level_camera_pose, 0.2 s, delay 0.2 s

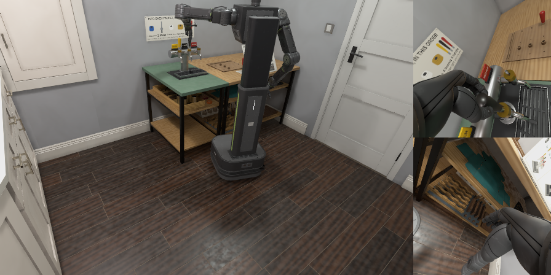R 600 855 2059, 20 98 -2, -39 10 91, 81, tips 13 -10 103, 18 89 104, 3 90 105, -11 90 102, -24 88 86. L -128 436 2275, -1 100 -2, -11 -2 -99, 21, tips 13 -21 104, 20 -55 106, 5 -56 105, -8 -34 52, -18 -33 47. Base. Camera 1515, 3 55 84, 100 -5 0
R650714765520598498461510591081t500500500i500500500m500500500r500500500l500500500 L468609819499600498489498401021t500500500i500500500m500500500r500500500l500500500 B500500500

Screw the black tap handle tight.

L468609819500600501422500438006t501478492i499511496m500510496r500500497l500500498
